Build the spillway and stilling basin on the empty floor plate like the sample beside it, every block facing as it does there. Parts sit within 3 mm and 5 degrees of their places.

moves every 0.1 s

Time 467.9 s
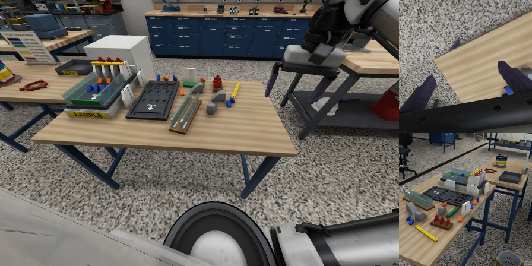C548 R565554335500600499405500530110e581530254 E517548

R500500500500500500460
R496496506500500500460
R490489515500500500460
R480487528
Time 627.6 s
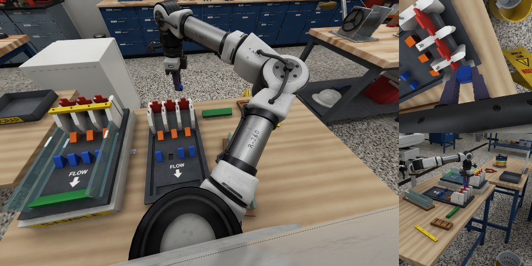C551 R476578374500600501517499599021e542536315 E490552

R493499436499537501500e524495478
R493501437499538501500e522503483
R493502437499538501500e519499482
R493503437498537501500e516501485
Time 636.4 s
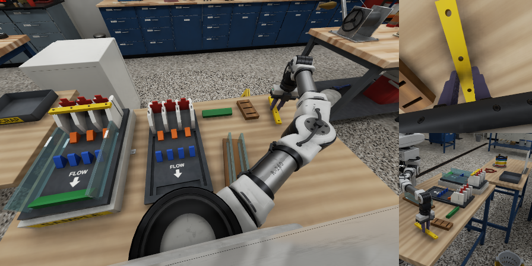C551 R600618385500600500599500485023e567566301 E490552

hold
R499487500500497500500
R498472499500494500500
R493456498500490500500
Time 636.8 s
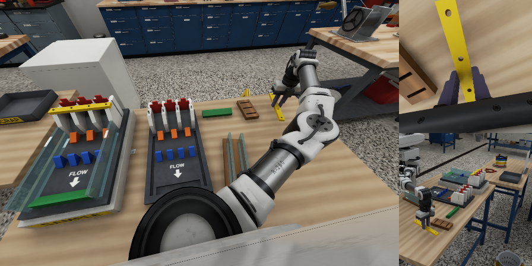C551 R599610385500600500600500491023e566563302 E490552

R486448497500486500500
R475446495500483500500
R466451492500481500500
R455461490500480500500
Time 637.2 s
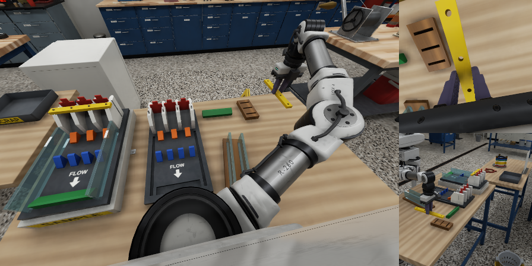C551 R587588383501600500598499518023e566552298 E490552

R447471489500478501500
R442482488499477501500
R440490488499476501500
R438496488500475500500e502491490
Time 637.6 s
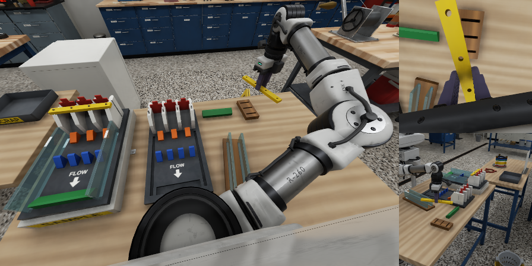C551 R562581378500600500586500550023e569547292 E490552

R438499487500474500500e500490493
R438501487500474501500
R438501488500474501500
R437501487499474501500
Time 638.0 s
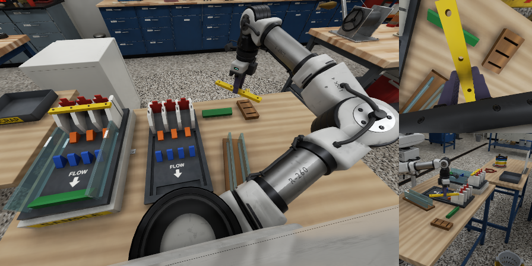C551 R535581372501600500561499580023e568544291 E490552

R437500487499474501500
R438500488500475501500
R438500488500476500500
R438500487500477500500
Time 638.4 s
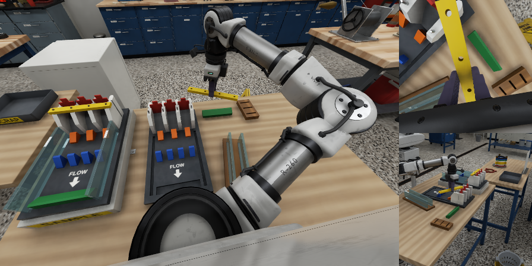C551 R508581367501600500527500596023e564544298 E490552

R438501487500478501500
R439502487500479501500
R440502488500481500500
R444504489500484500500
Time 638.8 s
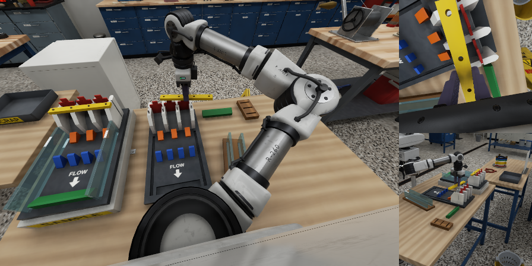C551 R482582362501600500497500600023e554543308 E490552

R450506490500487501500
R462510492500490501500
R474513494500493500500
R486513497
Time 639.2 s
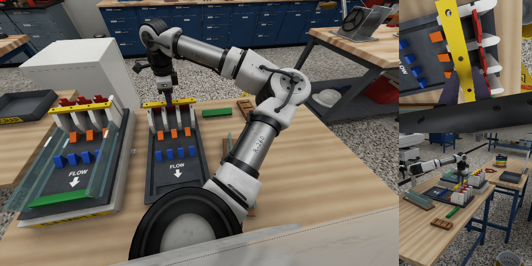C551 R467586359501600500484500599023e546544316 E490552

R496510499
R500506500
R500503500
R500501500
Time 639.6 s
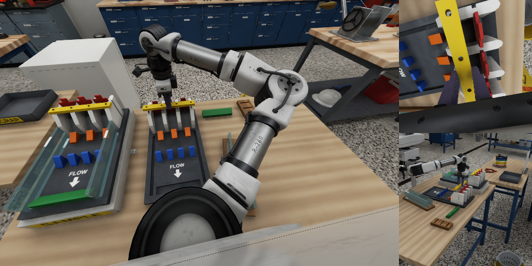C551 R467589359500600500484500599023e545545317 E490552

hold
hold
R500502500499499500500
R500504500
R500506501
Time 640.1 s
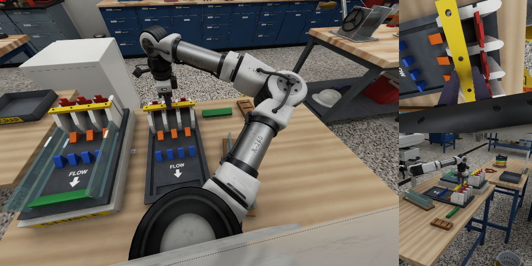C551 R467590359500600499483501599023e545546318 E490552

R500506500
R500507500
R500508500
R500508500
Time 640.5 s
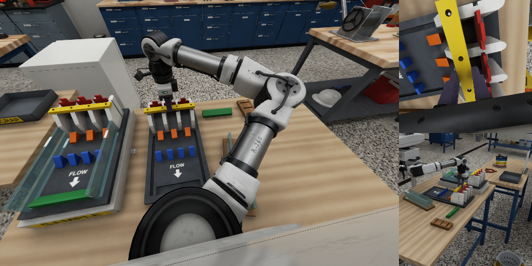C551 R467593359500600499483501599023e546547318 E490552

R501506500
R501504500
R500501500
hold
hold
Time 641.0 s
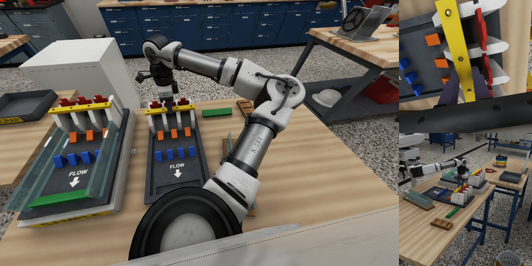C551 R467594359500600499483501599023e546548318 E490552

R500501500500500500510
R500501500500500500507
hold
hold
hold
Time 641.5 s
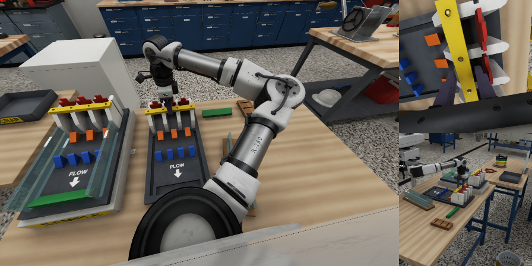C551 R467595359500600499483501599033e546548318 E490552

hold
R500492500
R500479500
R511471505500500500520
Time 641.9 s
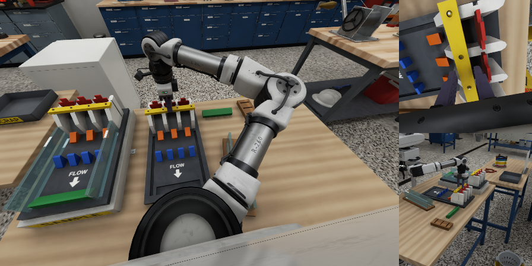C551 R467591359500600499483501599030e546546317 E490552

R530471514
R548479521500501500500
R557489525500502500500
R560497526
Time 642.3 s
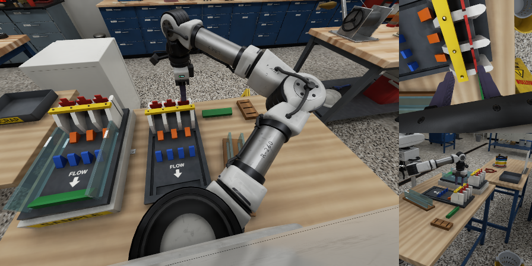C551 R485581367500600499485501599048e552545311 E490552

R560501526500501500500
R558509526e515497483
R556519524501502499500e513499486
R546530520501502499500e513511490
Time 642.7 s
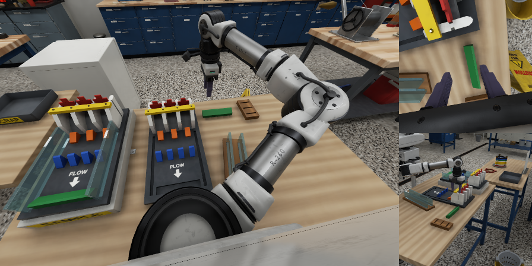C551 R511585378500600499487501599050e559546305 E490552

R529544513
R514548507
R505543502
R500533500
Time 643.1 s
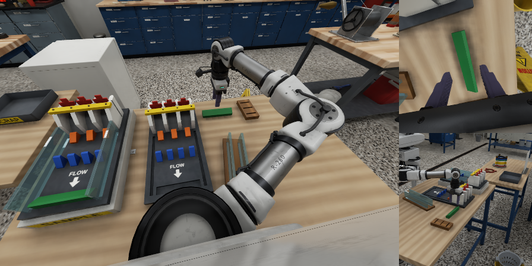C551 R519604381500600499487501599050e563555303 E490552

R499523500
R500513500
hold
hold
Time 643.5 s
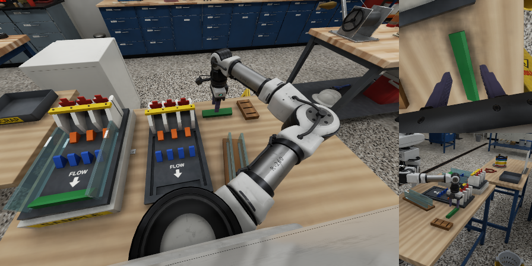C551 R519611381500600500487500599050e564558303 E490552

hold
R500509499
R500518499
R501522499
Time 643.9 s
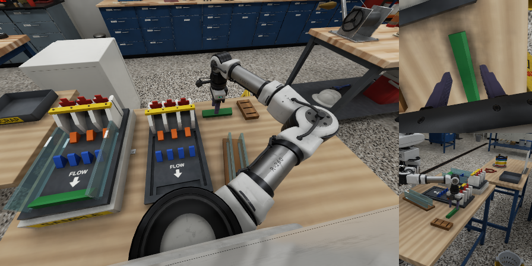C551 R519614381500600500487500599050e565560303 E490552

R501520500
R500516500
R500512500
R500506500
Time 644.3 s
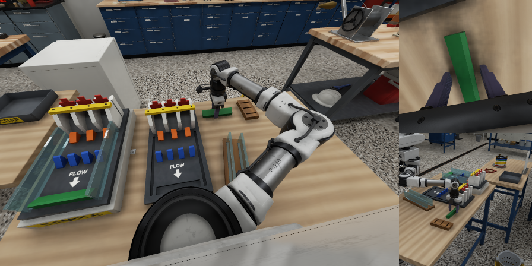C551 R519622381500600500487500599050e565564303 E490552

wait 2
R500500500500500500460
R500500500500500500460
R500500500500500500460
hold
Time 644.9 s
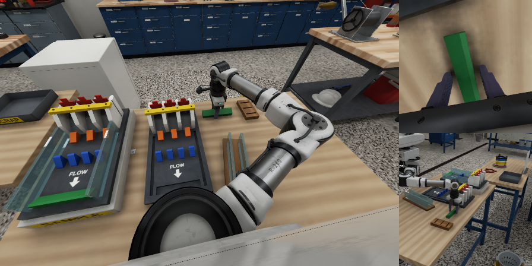C551 R519622381500600500487500599041e565564303 E490552

R500500500500500500460
R500500500500500500467
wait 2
R500497500
R500492500
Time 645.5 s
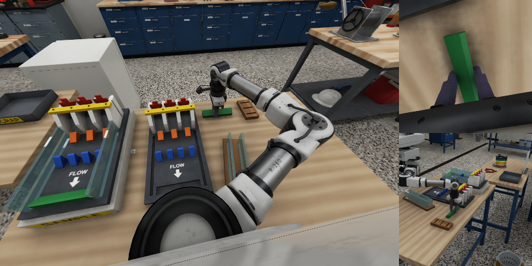C551 R519622381500600500487500599030e565564303 E490552

R500487500
R500486500
R500490500
R500495500
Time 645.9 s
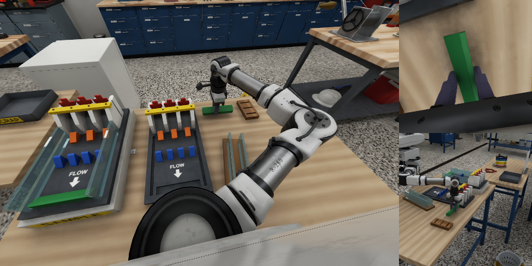C551 R519617381500600500487500599030e565561303 E490552

hold
hold
hold
R499487498500511500500
R499474496500523500500
